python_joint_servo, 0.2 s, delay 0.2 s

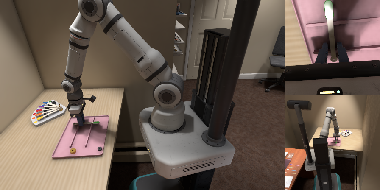R joints 28 36 120 1 24 162, 454 -211 27, 0 1 -100, 19 98 1, 22. Torso joints 484. Base. Camera 302 566 615, -20 -84 -51, -97 24 -2
arm.servo_j([0.494, 0.631, 2.102, 0.011, 0.417, 2.831])
arm.gripper.move(0.022)
torso.move(0.484)
base.move(0.000, 0.000, 0.000)

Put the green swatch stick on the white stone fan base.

arm.gripper.move(0.000)
base.move(0.000, 0.000, 0.001)
